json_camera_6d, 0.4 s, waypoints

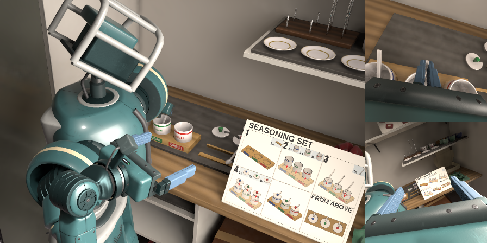R -31 62 852, 67 -25 70, 71 49 -51, 110. L -60 -41 1862, 34 21 92, 88 29 -39, 7. Base. Camera 1089, 4 -84 -55
{"right": {"position": [-0.031, 0.062, 0.852], "rotation": [0.221, -0.835, -0.504, 0.709, 0.492, -0.505], "gripper": 0.110}, "left": {"position": [-0.060, -0.041, 1.862], "rotation": [0.344, -0.935, 0.083, 0.875, 0.288, -0.389], "gripper": 0.007}, "base": [0.000, 0.000, 0.000]}

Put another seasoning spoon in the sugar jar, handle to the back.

{"right": {"position": [-0.031, 0.062, 0.852], "rotation": [0.221, -0.835, -0.504, 0.709, 0.492, -0.505], "gripper": 0.110}, "left": {"position": [-0.060, -0.041, 1.862], "rotation": [0.344, -0.935, 0.083, 0.875, 0.287, -0.390], "gripper": 0.024}, "base": [0.000, 0.000, 0.000]}
